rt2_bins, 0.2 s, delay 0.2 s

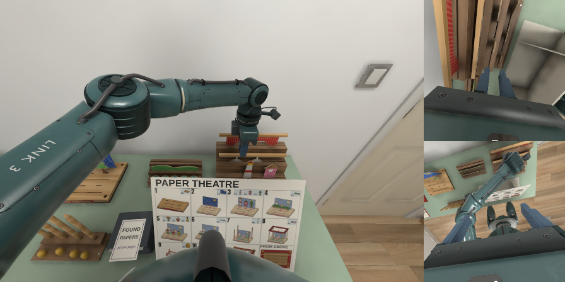R 416 -5 662, 0 0 -100, 0 -100 0, 110. L 507 -104 242, 0 0 -100, -100 1 0, 20. Base. Head 0 41. Camera 113 0 631, 75 0 -66, 0 -100 0

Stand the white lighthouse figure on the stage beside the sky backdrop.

0 128 128 128 128 128 128 0 128 128 128 128 128 128 208 126 115 128 128 128
